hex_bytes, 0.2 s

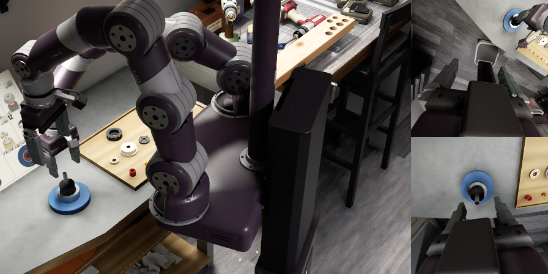R -404 1176 1290, 0 100 0, 65 0 76, 67. L -355 910 1066, 0 100 0, 36 0 93, 94. Base. Camera 1309, -1 64 77, 100 1 0

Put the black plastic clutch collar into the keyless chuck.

8939667BC800800800418800800800800800800000800800800
